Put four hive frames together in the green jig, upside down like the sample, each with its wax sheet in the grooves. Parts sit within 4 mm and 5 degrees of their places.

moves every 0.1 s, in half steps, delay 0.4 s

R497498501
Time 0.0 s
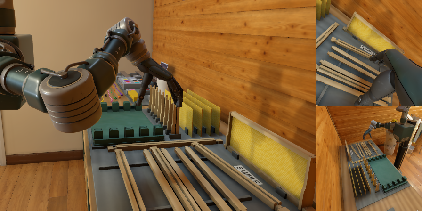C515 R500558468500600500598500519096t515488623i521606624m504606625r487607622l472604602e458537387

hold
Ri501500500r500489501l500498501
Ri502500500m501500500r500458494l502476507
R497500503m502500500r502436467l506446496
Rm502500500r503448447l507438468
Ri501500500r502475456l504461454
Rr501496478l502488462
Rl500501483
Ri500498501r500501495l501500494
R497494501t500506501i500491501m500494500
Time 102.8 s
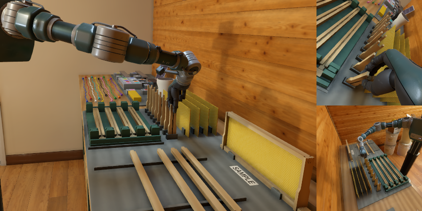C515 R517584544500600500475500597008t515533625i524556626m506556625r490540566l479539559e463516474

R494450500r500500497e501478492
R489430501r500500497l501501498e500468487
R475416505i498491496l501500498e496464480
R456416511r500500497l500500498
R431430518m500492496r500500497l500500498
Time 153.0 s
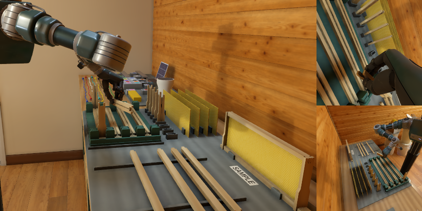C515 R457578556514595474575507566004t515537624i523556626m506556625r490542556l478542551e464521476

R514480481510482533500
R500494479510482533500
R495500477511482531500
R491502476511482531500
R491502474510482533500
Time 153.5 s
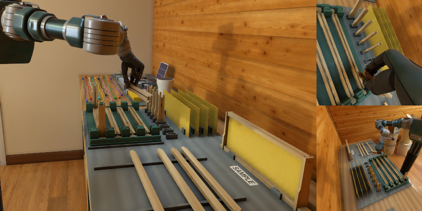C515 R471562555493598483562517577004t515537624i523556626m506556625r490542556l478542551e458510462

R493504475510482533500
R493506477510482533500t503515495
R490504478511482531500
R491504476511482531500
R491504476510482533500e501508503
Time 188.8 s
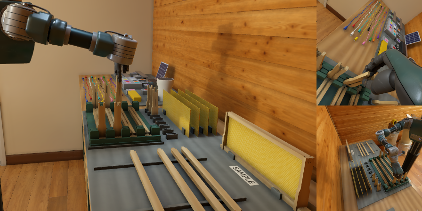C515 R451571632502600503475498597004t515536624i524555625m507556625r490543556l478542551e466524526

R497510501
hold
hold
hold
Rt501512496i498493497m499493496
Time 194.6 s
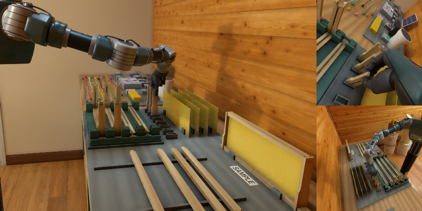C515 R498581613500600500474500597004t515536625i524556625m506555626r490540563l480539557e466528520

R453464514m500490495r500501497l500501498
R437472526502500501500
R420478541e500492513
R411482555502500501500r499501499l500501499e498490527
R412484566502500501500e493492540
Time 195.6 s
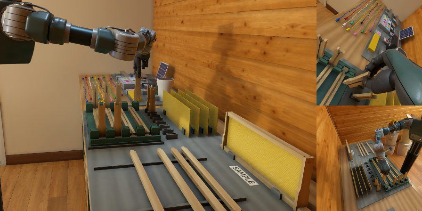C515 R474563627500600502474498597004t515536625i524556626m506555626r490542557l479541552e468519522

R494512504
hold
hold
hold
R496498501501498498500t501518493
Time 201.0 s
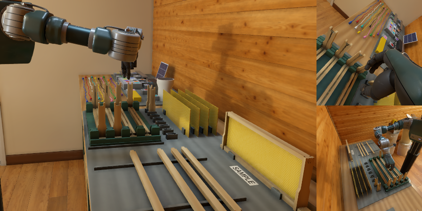C515 R462562610505600502469499595034t515522624i524571625m507571625r490540566l478539559e469519508

R489478402
R490480413
R490482425e469482425
R491490444e474484443
R495498465e481488460
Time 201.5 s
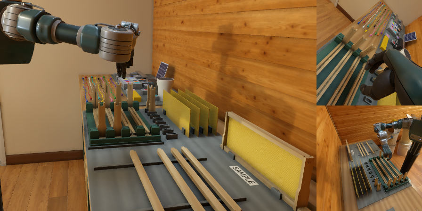C515 R460557583505600502469499595034t515522624i524571625m507571625r490540566l478539559e466516481

R495512482e488498477
R497516495e494506492
R496512501
R497504501
hold
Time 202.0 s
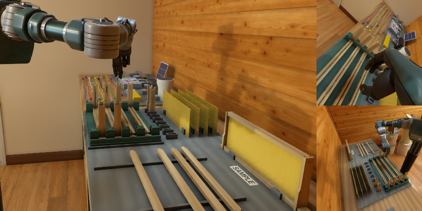C515 R458554567504600502469499595034t515522624i524571625m507571625r490540566l478539559e459512464

hold
B500500501
B500501507
B500504520
B501507535
B501510549
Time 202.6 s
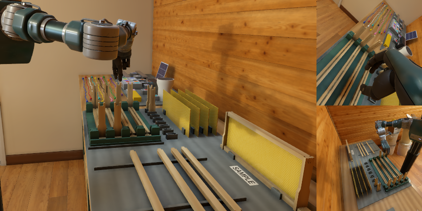C515 R458556566504600502469499595034t515522624i524571625m507571625r490540566l478539559e458513463

B501512559
B501513567
B501514572
B501514575
B501514574
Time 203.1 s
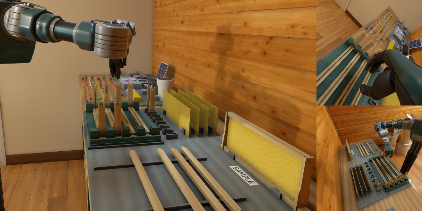C515 R453556581504600503458499591034t515522624i524571625m507571625r490540566l478539559e464513475

B501514571
B501513564
B500511554
B500508542
B500505529
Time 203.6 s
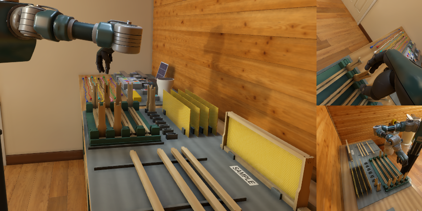C515 R433556613503600503436499577034t515522624i524571625m507571625r490540566l478539559e472513513

B501502515
hold
hold
hold
hold
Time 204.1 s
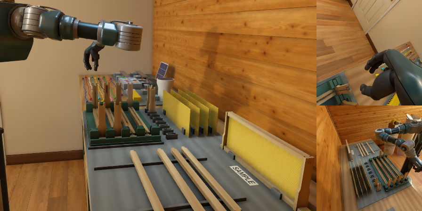C515 R416556629503600504424500565034t515522624i524571625m507571625r490540566l478539559e471513540

hold
R499500502
R509502505497502501500
R522508511495506503500e501486503
R538512520492510504500e502476507
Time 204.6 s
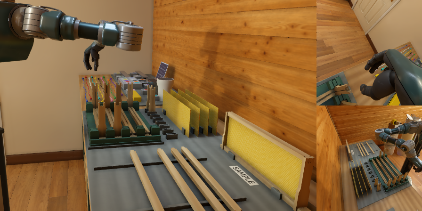C515 R417556629502600504424499565034t515522624i524571625m507571625r490540566l478539559e471513541

R558514529492516506500e501472509
R577516535491520508500e501472509
R598514536492524506500e502464507
R615510533492528504500e502460507
R631502530497532501500
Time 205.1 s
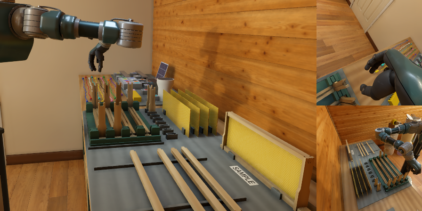C515 R423559632500600499427501569034t515522624i524571625m507571625r490540566l478539559e471511542

R640494522501534498500
R643488512503536497500
R637478504504534493500
R621474497505528491500
R595474493505522491500
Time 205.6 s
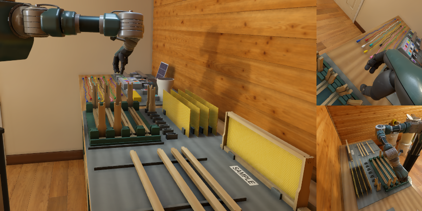C515 R454561641495600495447502585034t515522624i524571625m507571625r490540566l478539559e472503544

R566478492504516493500
R533486496503510497500
R509494499
R498498499501500498500
hold
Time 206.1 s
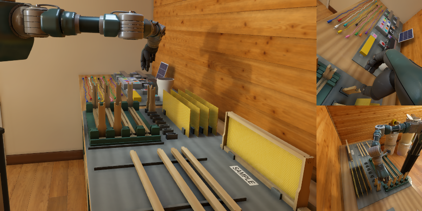C515 R487556642499600499471501596034t515522624i524571625m507571625r490540566l478539559e472503542

hold
hold
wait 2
R497498497
hold
hold
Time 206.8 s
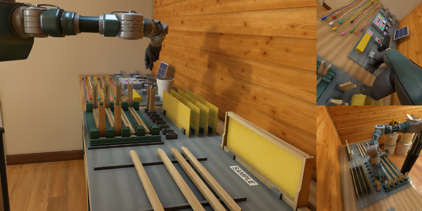C515 R490555641500600500473500596034t515522624i524571625m507571625r490540566l478539559e472503542

hold
R496508499
R496520499
R499538497
R499554496500502500500
R499562496
R499560496
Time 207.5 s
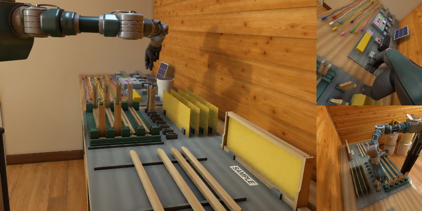C515 R490556641500600500473500596034t515522624i524571625m507571625r490540566l478539559e472503541

R499546496
R499528497
R496510499
hold
R496498499
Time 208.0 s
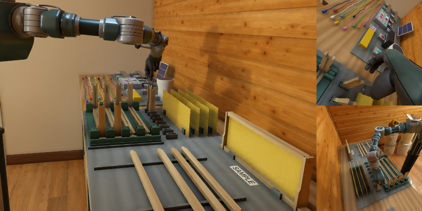C515 R490570640500600500474500597034t515522624i524571625m507571625r490540566l478539559e471508542

hold
Rt500503500i500497500m500497500
R498506499t500505500i500495500m500495500
R498518499i500495500m500495500
R498530499t500504500i500495500m500495500
R498538499t500504500i500495500m500495500e498510512
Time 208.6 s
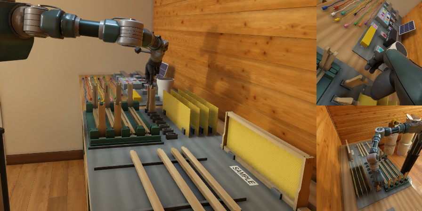C515 R490574640500600500474500597034t515522624i524571625m507571625r490540566l478539559e471510542

R498532499500502500500t500504500i500495500m500495500
R498522499t500504500i500494500m500494500
R496512499t500504500i500494500m500494500
Rt499504500i500494500m500494500
Rt499504500i500494500m500494500
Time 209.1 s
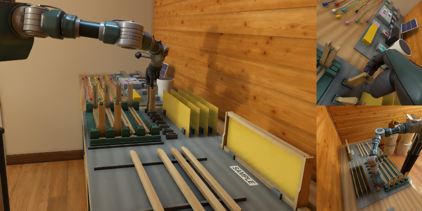C515 R491581640500600500474500597020t515529624i524564626m507563625r490540566l478539559e471512544

Rt500504500i500494500m500494500
Rt500501499i500498499m499499499
Rt501509497i499497498m499497497r500500499
Rt502516495i498495497m499495496r500500497l501500497
R496496499t502519494i498493497m499492496
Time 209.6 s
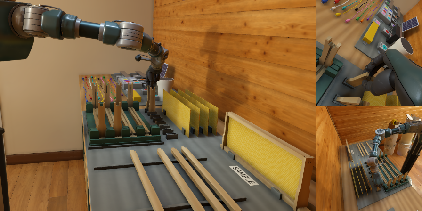C515 R491583640500600500475500597007t515533625i524555626m507555626r490540566l478539559e471513544

R496486499t502517494i498492497r500500497
R496472499r500500497l501501498
R496448499l501501498
R494428498i498491497r500500497l500500498
R485420495t501516495r500500497l500500498
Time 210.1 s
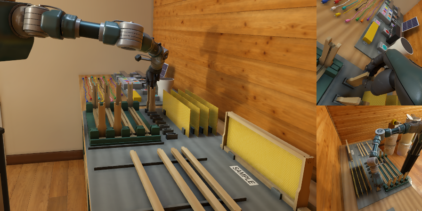C515 R491583640500600500475500597005t515535624i524555625m506555625r490540563l479539557e471513544

R474426490
R461440477r500501498l500501498
R452456459
R452468432e497482425
R460476407r499501499l500501499
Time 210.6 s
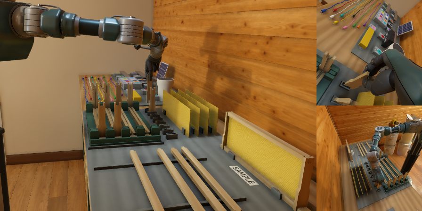C515 R489567640500600500475500597004t515535624i524555626m505555625r490540559l479540554e471508541

R471486394
R480494391500498500500
R487500389500498500500r500501499
R492502388
R496504389
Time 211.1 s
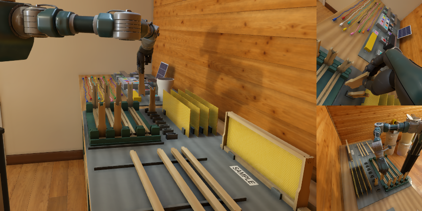C515 R479558623500600500475500597004t515535624i524555626m505555625r490541557l478541552e470503524

R497506390
R498508388
R498508388502500501500e438502417
R498508388e432504424
R497506390e434506431
